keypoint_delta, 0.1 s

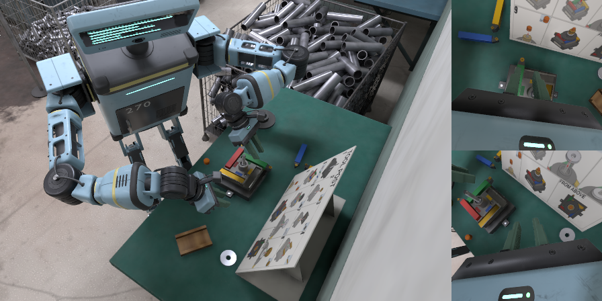R -16 854 526, 60 76 23, 36 0 -93, 25. L 100 874 726, 48 82 -31, -54 -1 -84, 25. Base. Camera 1003, -1 76 64, 100 1 0

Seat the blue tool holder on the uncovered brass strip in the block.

R500500500 L502463502503500503500500505 B500500500
